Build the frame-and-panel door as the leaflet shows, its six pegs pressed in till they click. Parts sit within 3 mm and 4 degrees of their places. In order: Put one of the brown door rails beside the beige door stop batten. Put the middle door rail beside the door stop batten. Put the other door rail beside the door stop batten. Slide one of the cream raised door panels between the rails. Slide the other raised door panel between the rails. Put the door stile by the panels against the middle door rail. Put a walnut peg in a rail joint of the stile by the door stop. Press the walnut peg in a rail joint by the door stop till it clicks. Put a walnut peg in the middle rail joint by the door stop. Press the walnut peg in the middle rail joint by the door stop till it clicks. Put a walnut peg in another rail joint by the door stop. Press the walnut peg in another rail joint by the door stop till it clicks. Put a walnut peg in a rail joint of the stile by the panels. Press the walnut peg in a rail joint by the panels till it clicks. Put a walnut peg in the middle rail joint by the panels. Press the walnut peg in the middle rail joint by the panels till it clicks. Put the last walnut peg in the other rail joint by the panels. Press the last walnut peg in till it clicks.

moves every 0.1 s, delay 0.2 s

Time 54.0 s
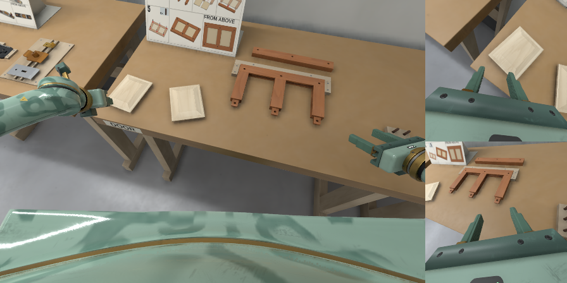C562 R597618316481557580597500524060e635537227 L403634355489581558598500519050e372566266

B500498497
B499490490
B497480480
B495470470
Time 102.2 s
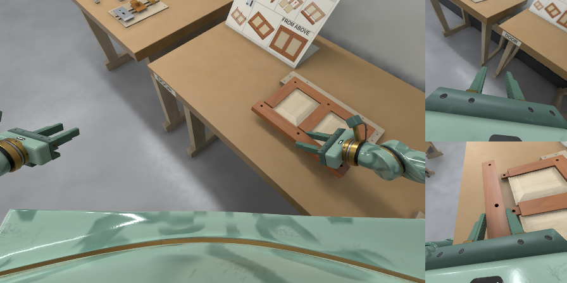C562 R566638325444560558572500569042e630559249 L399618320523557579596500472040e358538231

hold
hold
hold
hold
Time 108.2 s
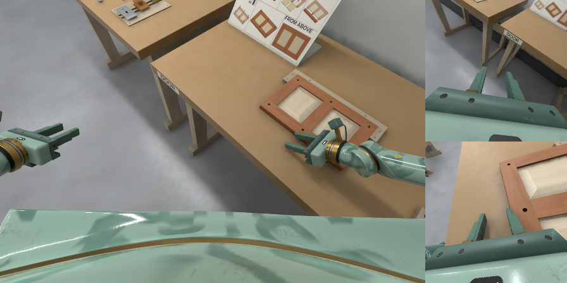C562 R562649330445560557573501569044e625567256 L399618320523557579596500472040e359538231

R499493499 L524503500500502500484
R496484496 L548506500500504500500
R497472496 L560507500500505500500
R502465497501502500500 L558507500500505500500
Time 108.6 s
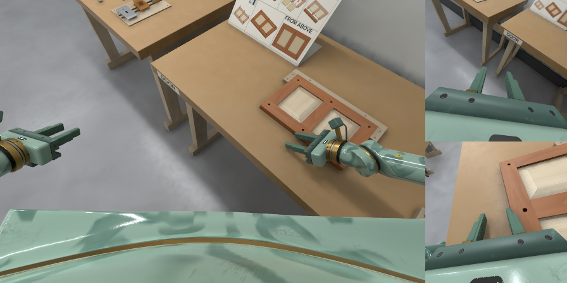C562 R562647329445560558573501569046e626567253 L405619320524557578596500470024e359540237

R509464496501505500500 L558508500500506500500
R518470493500508500500 L556508499500506500500
R527477492501511501500 L551506499500505500500e516519544
R531482491501512501500 L544505499500504500500e517516539
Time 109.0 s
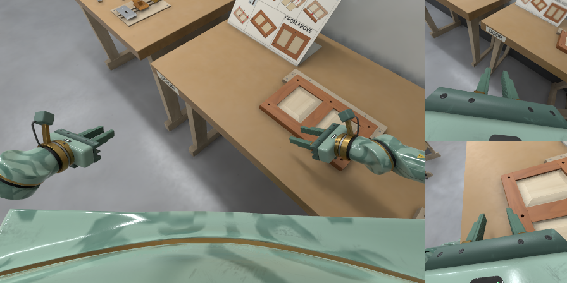C562 R564634327448560561576500565046e630562243 L429622320530557576593500463024e362548255

R532485489501513501500 L539504500500503500500
R532485489501513501500 L538505500500503500500
R531487490501513501500 L537505500500504500500
R531487491501513500500 L536505500500504500500
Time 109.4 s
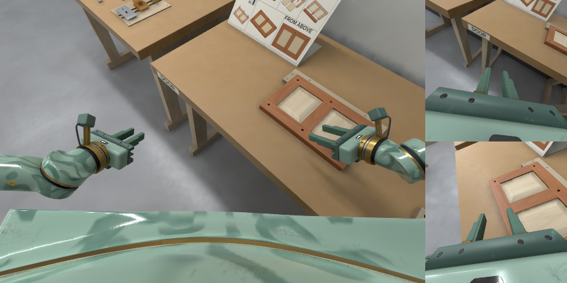C562 R576626323459559569586501551046e633557230 L447624321534557575591500458024e370555270

R538485489502516500500e494502457 L542505500500504500500
R544482486502518500500e488508448 L551506499500504500500e536523534
R536486488501514500500e488508460 L557507499500505500500e543524534
R517494494 L558507499500505500500e545523529
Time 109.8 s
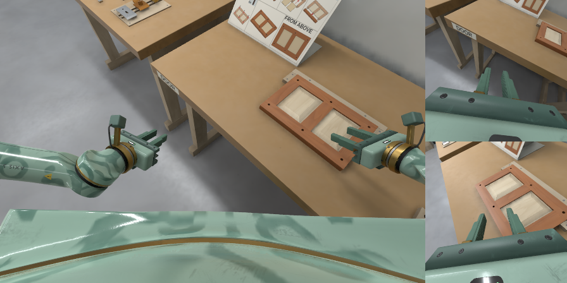C562 R591620319473558577595501533046e631556214 L464627321538557573588500453024e381564282

L558507501500506499500e547522524
L558508500500506499500e548520521
L558507500500505500500
L558507499500505500500
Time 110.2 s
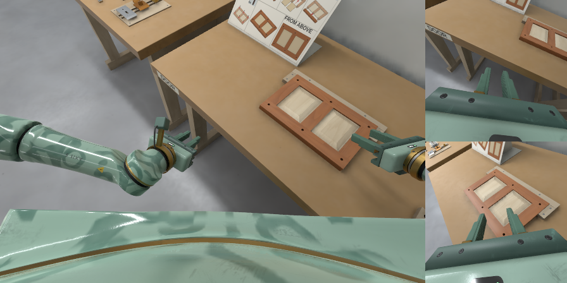C562 R597618317480558579597500524046e629557210 L488630321544557570585500447024e400573293

L557507499500505500500
L557508499500506500500
L557507500500506500500e551505507
L556507500500506500500e551502505
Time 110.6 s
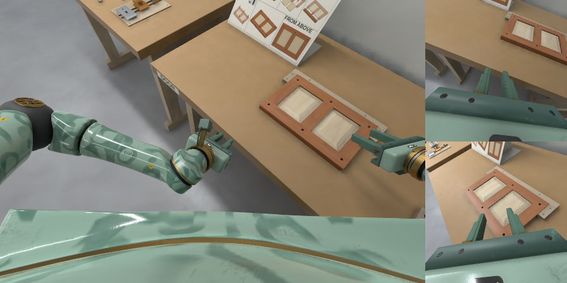C562 R597618317480558579597500524046e629557210 L513633321549557566581500441024e422579298

L547506500500505500500e543501502
L535505499e532501499
L519502499500502500500
hold
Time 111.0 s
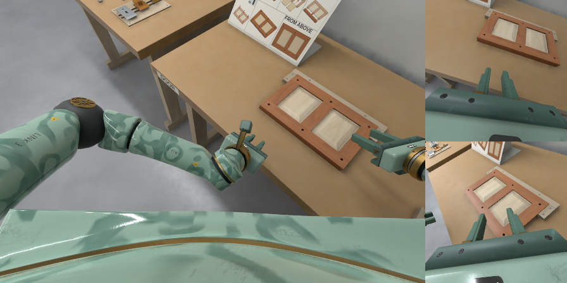C562 R597618317480558579597500524046e629557210 L534636321553557563576501435024e440580299

L500500500
hold
hold
B500499496
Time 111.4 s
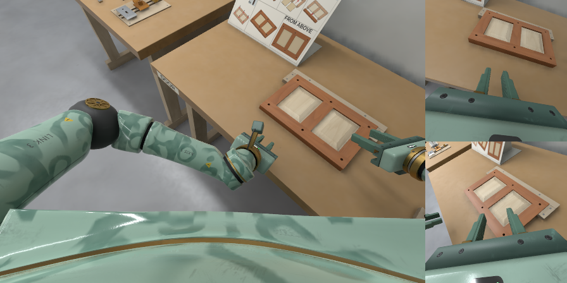C562 R597618317480557579597500524046e629557210 L538637321554557562575501434024e442580299

B501495486
B502491474
B502487463
R502500500 B502484453
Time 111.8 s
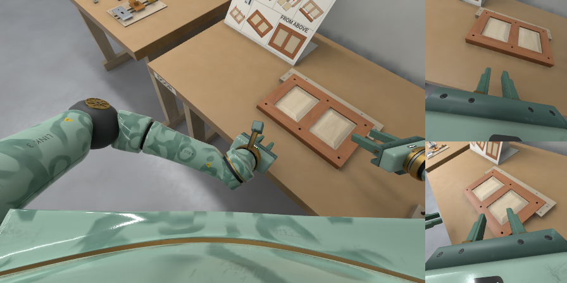C562 R598618317480558579597500524046e630557210 L538637321554557562575500434024e442580299

B503481442
B503478434
B503476428
B503474423
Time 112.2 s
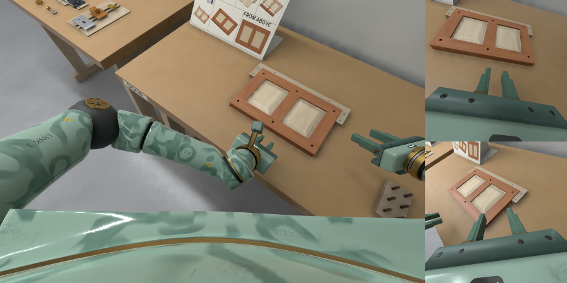C562 R597618317480558579597500524046e629557210 L538637321554557562575501434024e442580299

B503473419
B503473418
B503473419
B503473421
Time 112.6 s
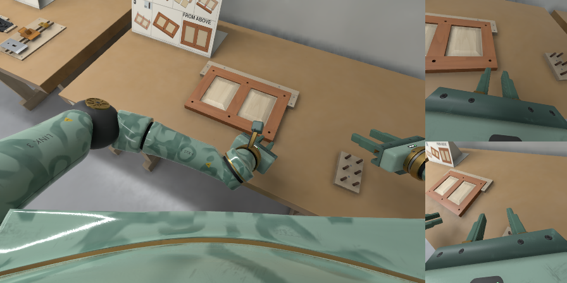C562 R597618317480558579597500524046e629557210 L538637321554557562575501434024e441580299

B503475425
B503477430
B503479438
B503482447
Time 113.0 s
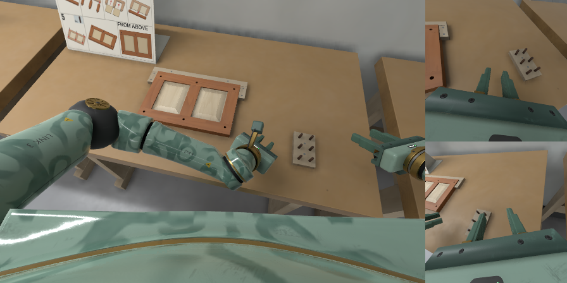C562 R597618317480557579597501524046e629557210 L537637321554557562575501434024e441580299

B502486457
B502490468
B501493479
hold
